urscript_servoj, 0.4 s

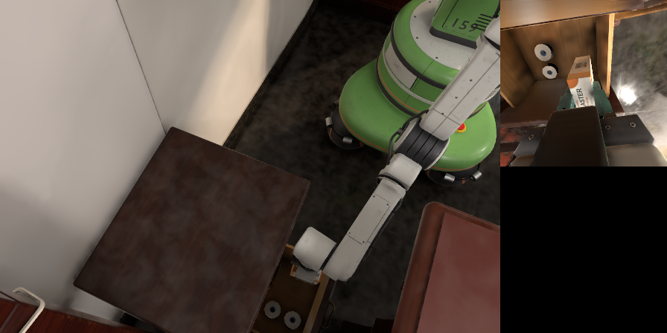R joints 25 16 -14 66 9 -83 73, 754 -168 175, -1 9 -100, -100 -6 0, 36. Torso joints 164. Camera 1012 -235 1251, -40 -17 -90, -41 91 1
servoj([0.4448, 0.2831, -0.2422, 1.1467, 0.1524, -1.4482, 1.2750])
rq_move(158)
set_torso([0.164])

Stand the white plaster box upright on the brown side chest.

servoj([0.4492, 0.2903, -0.2532, 1.1131, 0.1582, -1.4216, 1.2760])
rq_move(173)
set_torso([0.208])
